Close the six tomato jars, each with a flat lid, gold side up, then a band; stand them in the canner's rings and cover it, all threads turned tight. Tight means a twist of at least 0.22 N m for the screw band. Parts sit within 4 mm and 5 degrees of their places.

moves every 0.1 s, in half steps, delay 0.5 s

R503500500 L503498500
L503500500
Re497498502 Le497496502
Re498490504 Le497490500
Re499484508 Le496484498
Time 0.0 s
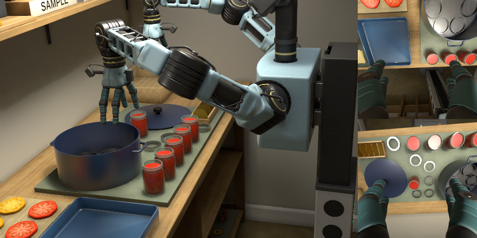C522 R467615676500600500465500406112t519434631i519566631m481566631r481434631e542574684 L447622566500600500535500594112t519566631i519434631m481434631r481566631e494580506

Re500478510 Le495480497
Re499472511 Le493476495
R503502500e500468513 Le493470495
Re500464513 Le493466495
Re498462514 Le493464495
Re498460514 L503500500e493462495
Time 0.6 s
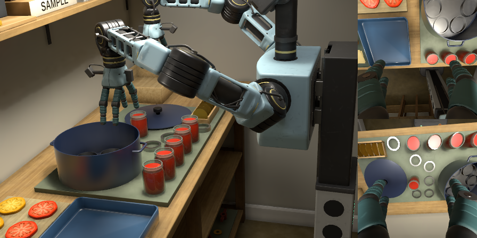C522 R467615676500600500465500406112t519434631i519566631m481566631r481434631e543572686 L447622566500600500535500594112t519566631i519434631m481434631r481566631e494578506

Re497460512 Le492462496
Re497460512 Le492462496
R503498500e496462511 Le492464496
Re495466509 Le493466498
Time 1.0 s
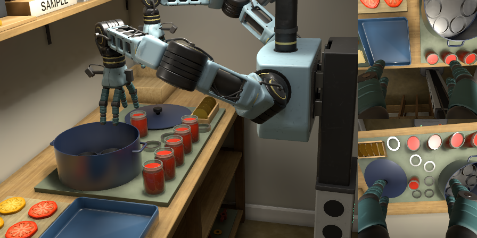C522 R467615676500600500465500406112t519434631i519566631m481566631r481434631e543566688 L447622566500600500535500594112t519566631i519434631m481434631r481566631e493572504

Re495470507 Le493468501
R504498499e495476507 L503498500e494472502
Re495480504 L503496500e494478502
R503496500 Le496484501
